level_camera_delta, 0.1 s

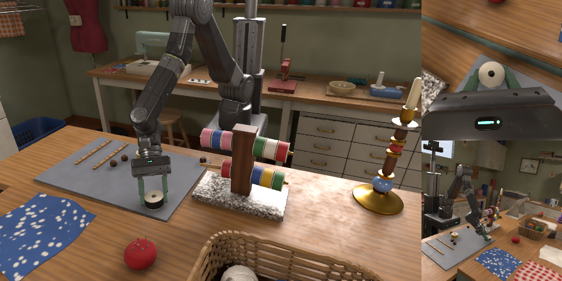R -160 541 637, 14 71 -69, -98 0 -19, 52. Base. Camera 570, 0 48 88, 100 0 0

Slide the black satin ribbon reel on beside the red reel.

R502482503500500500490 B500500500
